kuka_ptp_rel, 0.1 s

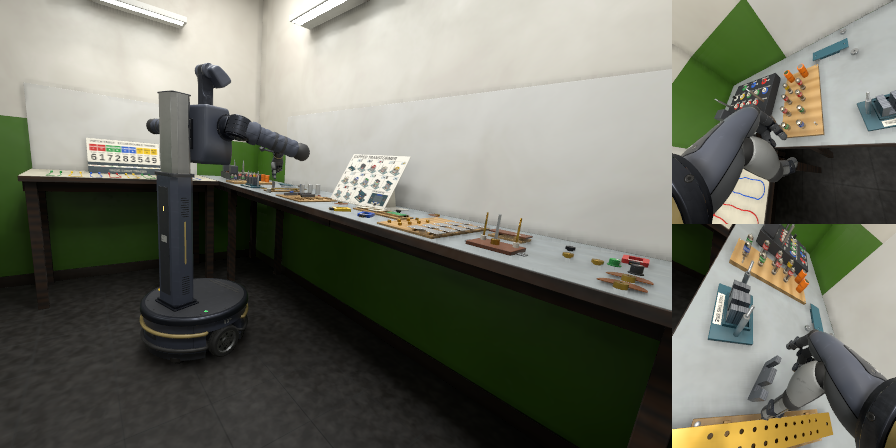R joints 73 31 -77 101 63 -61 22, 547 -5 908, 2 2 -100, 65 76 3, 70, tips 15 -11 123, 16 104 124, 7 44 74, -10 40 66, -22 39 59. L joints 79 90 -64 124 73 -75 44, 456 396 1027, 0 -1 -100, -99 -14 0, 19, tips 15 -23 124, 15 -71 125, 7 -44 75, -10 -40 66, -22 -39 60. Torso joints 649. Base. Camera -948 -1437 1025, 83 52 -19, 54 -84 8

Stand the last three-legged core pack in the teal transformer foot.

R: PTP_REL {A1 -0.78, A2 -0.19, A3 -0.30, A4 -0.33, A5 -0.98, A6 0.56, A7 0.29}
R: GRIP(70.6)
